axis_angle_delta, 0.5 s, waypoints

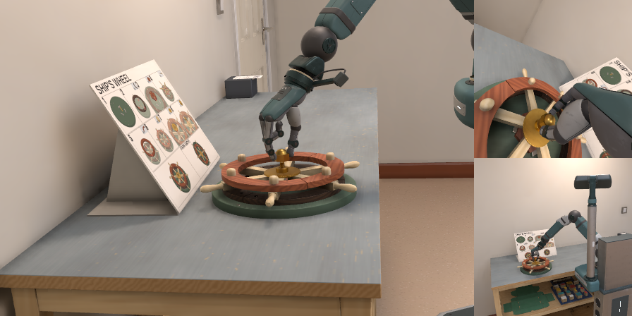R 538 406 90, 0 0 -100, 78 63 0, 14, tips 15 27 124, 15 66 126, 7 45 63. Base. Camera 341 1669 417, 22 -94 -25, -98 -21 -7

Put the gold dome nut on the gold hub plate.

position: 0.0 0.1 -0.8; rotation: -0.17 -0.12 0.98 0.7; gripper: 0.0; thumb: 0.1 0.9 -0.2; index: 0.1 -0.8 -0.2; middle: 0.0 0.0 0.0
